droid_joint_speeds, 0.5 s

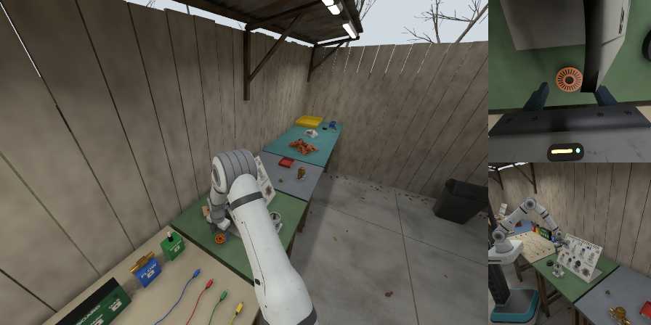R joints -13 45 103 0 31 59, 583 120 42, 1 0 -100, -72 -70 0, 76. Torso joints 589. Base. Camera 12 129 795, 84 -20 -51, -23 -97 0

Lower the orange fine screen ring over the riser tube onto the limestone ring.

[0.00, 0.08, -0.02, 0.00, -0.06, 0.00, 0.31, 0.000, 0.000, 0.000, 0.000]
